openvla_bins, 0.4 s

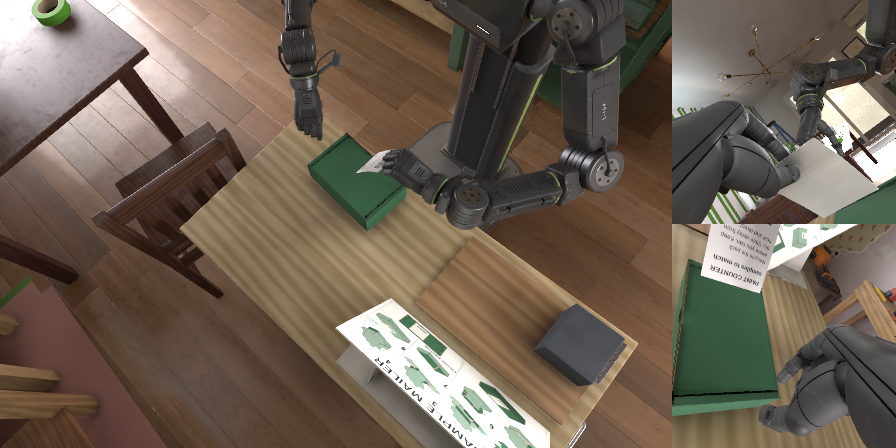R -41 -227 1108, 11 38 92, 7 92 -39, 15, tips 13 20 105, 13 58 106, 6 37 62, -8 34 56, -18 33 50. L 111 -136 989, -55 -19 82, 57 63 53, 0, tips 13 -36 103, 14 -44 105, 6 -38 53, -8 -36 47, -18 -35 43. Base. Camera 1071, -11 -38 -92

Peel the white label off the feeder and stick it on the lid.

128 128 128 128 128 128 46 128 128 128 128 128 128 128 128 128 128 128 128 128 128 128 128 128 128 128 128 128 0 129 128 128 128 128 128 128 128 128 128 128 128 128 128 128 129 112 128
